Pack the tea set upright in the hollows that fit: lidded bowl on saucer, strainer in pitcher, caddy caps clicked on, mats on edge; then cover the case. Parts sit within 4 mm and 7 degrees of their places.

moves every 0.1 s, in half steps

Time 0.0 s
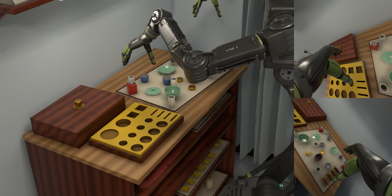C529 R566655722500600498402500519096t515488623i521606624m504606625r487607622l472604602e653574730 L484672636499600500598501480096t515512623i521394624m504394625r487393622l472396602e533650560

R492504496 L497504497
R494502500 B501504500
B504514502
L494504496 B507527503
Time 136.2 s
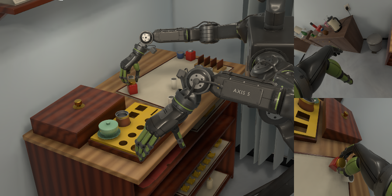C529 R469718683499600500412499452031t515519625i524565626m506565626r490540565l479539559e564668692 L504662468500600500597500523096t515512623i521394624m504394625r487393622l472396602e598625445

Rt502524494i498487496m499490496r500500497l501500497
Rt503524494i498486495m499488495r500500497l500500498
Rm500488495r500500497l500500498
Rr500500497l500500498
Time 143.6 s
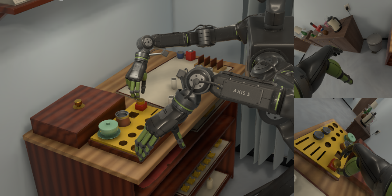C529 R482708634497600496459496409047t515516625i523578626m507578626r490541565l479539559e559669687 L504662468500600500597500523096t515512623i521394624m504394625r487393622l472396602e598625445

R521492565500508500500l500500501e535482535
R531500587500512500500e550482543
R538502597499512498500e558486542
R545504599499512498500e564482542
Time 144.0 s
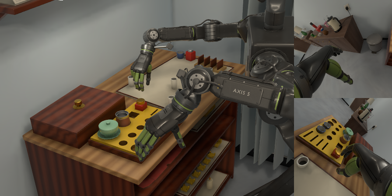C529 R488707651497600497452496412047t515516625i523578626m507578626r490541566l479539559e570666696 L504662468500600500597500523096t515512623i521394624m504394625r487393622l472396602e598625445

R549502598500514500500
R555500596502514499500
R560502592501514497500
R564502586500514500500
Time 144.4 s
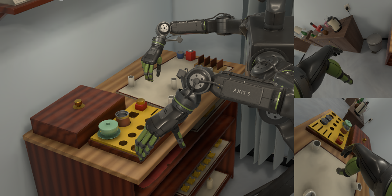C529 R498707670497600498444497417047t515516625i523578626m507578626r490541566l479539559e586662704 L504662468500600500597500523096t515512623i521394624m504394625r487393622l472396602e598625445

R569502583500514500500
R575502581501516497500
R579502575501516497500
R581502568500514500500
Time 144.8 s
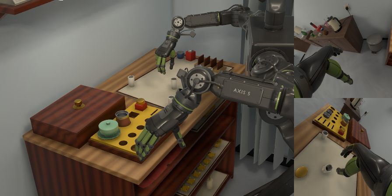C529 R514707688498600498434497425047t515516625i523578626m507578626r490541566l479539559e604653709 L504662468500600500597500523096t515512623i521394624m504394625r487393622l472396602e598625445

R586502562500514500500
R591502559501514497500
R593502554501514497500
R596502549500514500500e566424483
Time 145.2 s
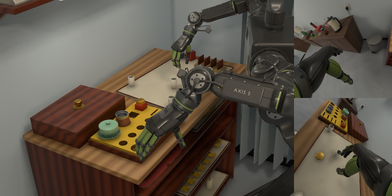C529 R533707702498600499426498432047t515516625i523578626m507578626r490541566l479539559e621636709 L504662468500600500597500523096t515512623i521394624m504394625r487393622l472396602e598625445

R598502544500512500500
R596502536500512500500
R592502529501512497500
R579504523501510497500e553472474
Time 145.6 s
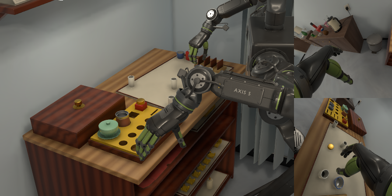C529 R557707712498600500419498441047t515516625i523578626m507578626r490541566l479539559e634623703 L504662468500600500597500523096t515512623i521394624m504394625r487393622l472396602e598625445

R564506517499508498500e551492477
R541520510e532508488
R523534505499502498500e512516498
R508536504e501508502
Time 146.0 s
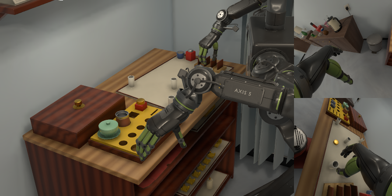C529 R568711714499600499417499445047t515516625i523578626m507578626r490541566l479539559e641625701 L504662468500600500597500523096t515512623i521394624m504394625r487393622l472396602e598625445

R498530501
R497520499
hold
R500502500
hold
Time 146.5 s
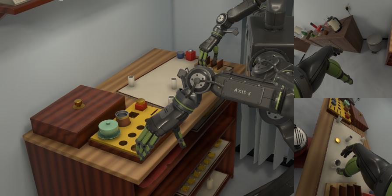C529 R568715714499600499417499445047t515516625i523578626m507578626r490541566l479539559e639626702 L504662468500600500597500523096t515512623i521394624m504394625r487393622l472396602e598625445

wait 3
R497504499
R496504499
hold
hold
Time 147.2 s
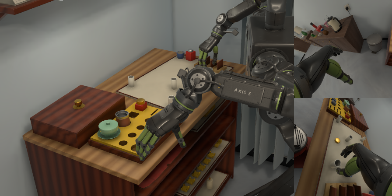C529 R567715714499600499417499445047t515516625i523578626m507578626r490541566l479539559e639626702 L504662468500600500597500523096t515512623i521394624m504394625r487393622l472396602e598625445

hold
R497514499
R499528498
R499534498
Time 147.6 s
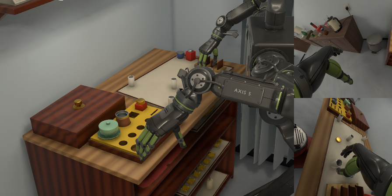C529 R567719714499600499417499445047t515516625i523578626m507578626r490541566l479539559e638627702 L504662468500600500597500523096t515512623i521394624m504394625r487393622l472396602e598625445

R498534501t500506500i500495500m500495500
R498528501
R498520501t500505500i500494500m500494500
Rt500505500i500494500m500494500
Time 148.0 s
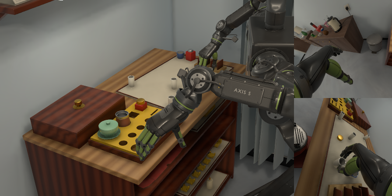C529 R567724714499600499417499445035t515522625i523572626m506572626r490541566l479539559e636630704 L504662468500600500597500523096t515512623i521394624m504394625r487393622l472396602e598625445

R499504498t500505500i500494500m500494500
Rt500505500i500494500m500494500
Rt500505500i500494500m500494500
Rt500500499i500499500m500494500
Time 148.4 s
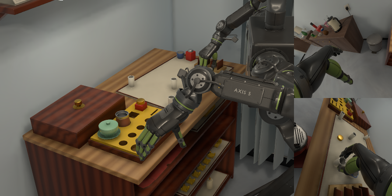C529 R567724714499600499417499445026t515524625i524566626m507565626r490541566l479539559e636630704 L504662468500600500597500523096t515512623i521394624m504394625r487393622l472396602e598625445

Rt500505499i500497499m500499499
Rt501511497i499495498m500498498r500500498l500501499
Rt501517496i499493498m499495497r500500497l501500497
R498500501t502517496i499491498m499493498r500500497l501500497
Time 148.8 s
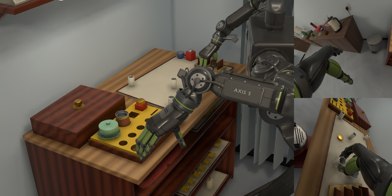C529 R567724714499600499417499445024t515526624i524566626m506564625r490541564l479539557e636630704 L504662468500600500597500523096t515512623i521394624m504394625r487393622l472396602e598625445

R498482501r500500497l501500497
R500460500r500500497
R500438500r500500497l500500498
R497426497
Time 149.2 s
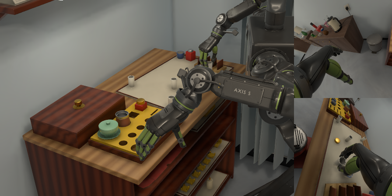C529 R567713714499600500417499445024t515526624i524566626m506564626r490541560l479539555e639626702 L504662468500600500597500523096t515512623i521394624m504394625r487393622l472396602e598625445

R480436492m500494497r500500497l500501498
R458456487
R427478478498498501500
R407496467498494501500r500501498l500501498
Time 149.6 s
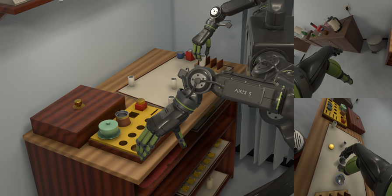C529 R555704710499600499417498444024t515526624i524566626m506564625r490541558l479540553e638625702 L504662468500600500597500523096t515512623i521394624m504394625r487393622l472396602e598625445

R398504460500494500500
R402504456500496500500
R403502450500496500500r499501499l500501499
R407502446500496500500
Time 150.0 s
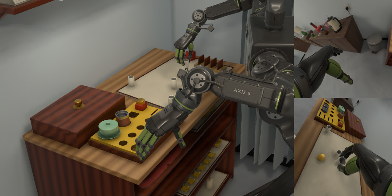C529 R534704700500600499420499440024t515526624i524566626m506564625r490542556l478542551e624635708 L504662468500600500597500523096t515512623i521394624m504394625r487393622l472396602e598625445

R413502440500494500500
R416502435500494500500
R418502430500494500500
R423502424501494502500
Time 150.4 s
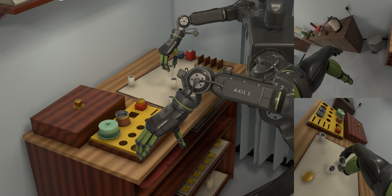C529 R515705685500600499423499436024t515526624i524566626m506564625r490542556l478542551e608649710 L504662468500600500597500523096t515512623i521394624m504394625r487393622l472396602e598625445

R431502419501496502500
R438502413500494500500
R443500409500494500500
R449502407500494500500
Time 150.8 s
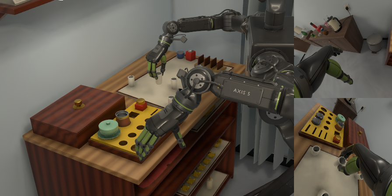C529 R501704666500600499426500433024t515526624i524566626m506564625r490542556l478542551e591659706 L504662468500600500597500523096t515512623i521394624m504394625r487393622l472396602e598625445

R456502403501494502500
R461502401501494502500
R471502398500494500500e433514469
R476502396500494500500e434510467
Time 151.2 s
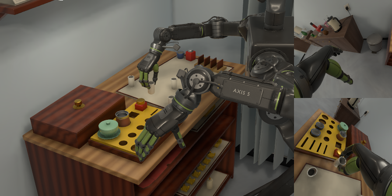C529 R493705643500600499429500430024t515526624i524566626m506564625r490542556l478542551e576665699 L504662468500600500597500523096t515512623i521394624m504394625r487393622l472396602e598625445

R481500397
R487502395498496501500
R492502397498494501500i498490497r500501500
R496502404501494502500
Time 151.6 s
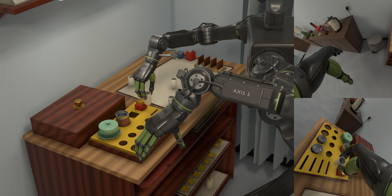C529 R490705620500600499432500427024t515526624i524566626m506564625r490543556l478542551e562669690 L503662468500600500597500523096t515512623i521394624m504394625r487393622l472396602e598625445

R501504420501496502500
R502510436
R502528461498498501500
R501546485
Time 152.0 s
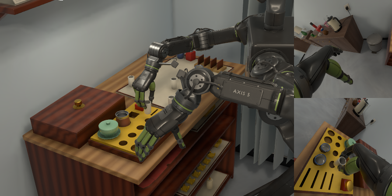C529 R490709608500600499433499426024t515526624i523566626m506564625r490543556l478542551e556672683 L504662468500600500597500523096t515512623i521394624m504394625r487393622l472396602e598625445

R501544497501498502500
R500532500
R500518500
R503506501
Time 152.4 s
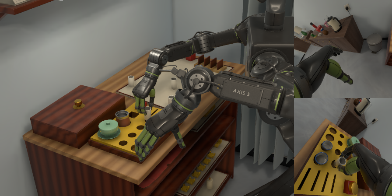C529 R490715607499600500433499425024t515526624i523566626m506564625r490543556l478542551e556675681 L504662468500600500597500523096t515512623i521394624m504394625r487393622l472396602e598625445

hold
hold
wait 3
R503500503
Rm500495499
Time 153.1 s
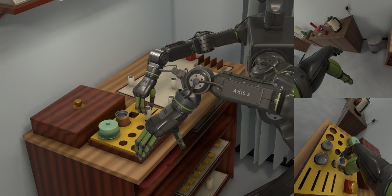C529 R490715608499600500433499425024t515526624i523566626m506564625r490543556l478542551e557675682 L504662468500600500597500523096t515512623i521394624m504394625r487393622l472396602e598625445

hold
hold
R505502503496500499500
R505504503494500500500
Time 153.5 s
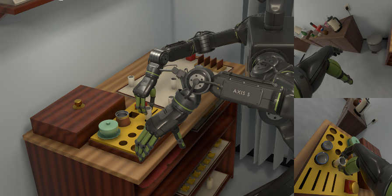C529 R491715608500600498433498425024t515526624i523566626m506564626r490543556l478542551e557675682 L503662468500600500597500523096t515512623i521394624m504394625r487393622l472396602e598625445

R503506503494500500500
R503506503493500498500
R503510503
R503514501
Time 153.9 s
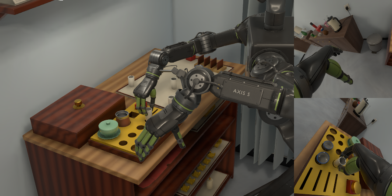C529 R491716608501600494433496425024t515526624i523566626m506564626r490543556l478542551e559676683 L504662468500600500597500523096t515512623i521394624m504394625r487393622l472396602e598625445

R504520501
R503526501
R503528501
R503524501
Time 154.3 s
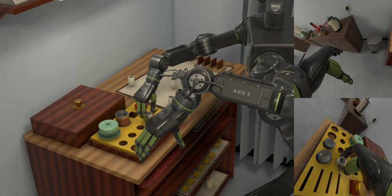C529 R491721608501600494433496425024t515526624i523566626m506564626r490543556l478542551e560679682 L504662468500600500597500523096t515512623i521394624m504394625r487393622l472396602e598625445

R503514501
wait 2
Rt501512497i499492498m500496498
Rt500504499i500497499m500499499
Rt500499500i500501500m500501500
Rt500497500i500503500m500503500
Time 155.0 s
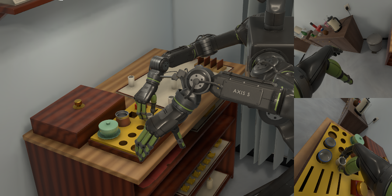C529 R491722608500600494433496425025t515525624i524566626m506565625r490543556l478542551e560679682 L504662468500600500597500523096t515512623i521394624m504394625r487393622l472396602e598625445

Rt500495500i500505500m500505500
Rt500492500i500509500m500511500r500499502l500498504
Rt500496500i500506500m500508500r500498506l500499503
Rm500504500r500499504l501498505
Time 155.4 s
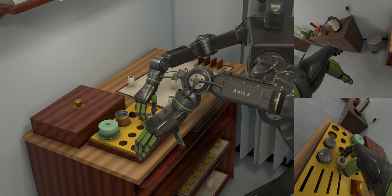C529 R491722608501600494433496425042t514518625i524575626m506575625r490541559l478540553e560679682 L504662468500600500597500523096t515512623i521394624m504394625r487393622l472396602e598625445

Rl501499503
Rr500500502
R501498502l500500502
R503480503r500500502e496482508
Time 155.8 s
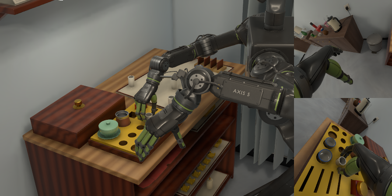C529 R491722608501600494433496425042t514518624i524575626m506575625r490541562l479539557e560679682 L504662468500600500597500523096t515512623i521394624m504394625r487393622l472396602e598625445

R504460507t500497500i500503500m500503500r500500502l500500502e496472514
R511452528r500500502
R522454554r500500502l501500502
R532472580
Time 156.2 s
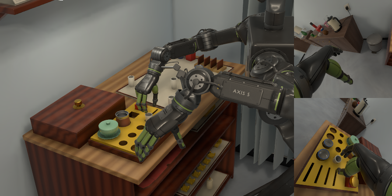C529 R493713614500600494433496426047t514516624i524578626m506578625r490541565l479539559e562673688 L503663468500600500597500523096t515512623i521394624m504394625r487393622l472396602e598625445

R538492597r500499501
R539502605503500501500
R541504605
R540502603
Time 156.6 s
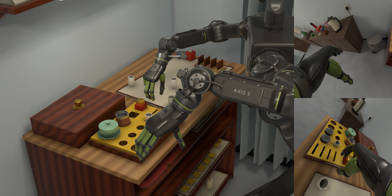C529 R502711636499600496433496426047t514516624i524578626m506578625r490540566l479539560e579668700 L504662468500600500597500523096t515512623i521394624m504394625r487393622l472396602e598625445

R538502603
R539504605502500499500
R541504605
R540504603502500499500
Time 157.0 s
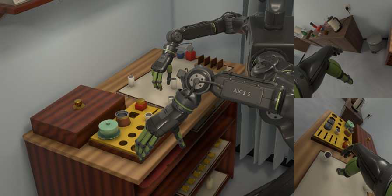C529 R510712659499600496433497426047t514516624i524578626m506578625r490540566l479539560e594661706 L504662468500600500597500523096t515512623i521394624m504394625r487393622l472396602e598625445

R537502601
R536502598503500501500
R536504589
R529504577502498499500
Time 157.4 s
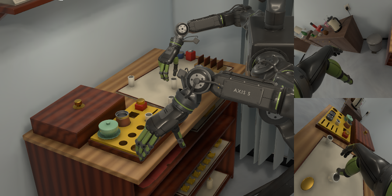C529 R518712681498600498433497426047t514516624i524578626m506578625r490540566l479539560e606653709 L504662468500600500597500523096t515512623i521394624m504394625r487393622l472396602e598625445

R522506560
R514514537502500499500
R508522518
R504518505
